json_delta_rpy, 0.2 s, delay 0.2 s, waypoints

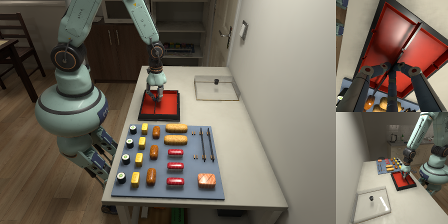R 343 25 48, 0 -5 -100, 100 -1 0, 2, tips 0 -11 147, 6 5 146, -6 5 146. Base. Camera 424 -834 641, -2 79 -62, 100 3 0

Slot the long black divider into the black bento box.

{"arm": {"position": {"x": -1.0, "y": 0.5, "z": -3.7}, "rotation": {"roll": 0.3, "pitch": -0.2, "yaw": 0.6}, "grip": 0.00, "thumb": {"thumb_x": 0.0, "thumb_y": 8.2, "thumb_z": -3.8}, "index": {"index_x": -7.2, "index_y": -5.8, "index_z": -4.9}, "middle": {"middle_x": 7.9, "middle_y": -5.9, "middle_z": -5.1}}, "base": {"forward": -0.5, "left": 0.3, "turn_left": 0.0}}
